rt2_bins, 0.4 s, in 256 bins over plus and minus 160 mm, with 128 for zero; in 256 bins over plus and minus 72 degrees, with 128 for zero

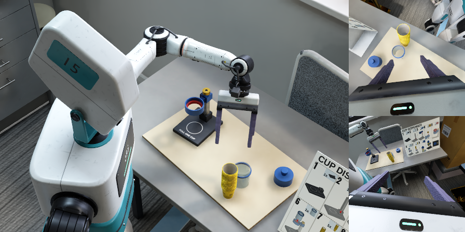R 254 -276 363, 49 61 -63, 57 -77 -31, 128. L 418 328 150, -3 -45 -89, -100 0 3, 94. Base. Camera 427 -928 1590, -11 68 -73, 99 14 -2

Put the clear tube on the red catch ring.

0 128 128 128 128 128 128 0 155 98 103 115 126 118 67 128 128 128
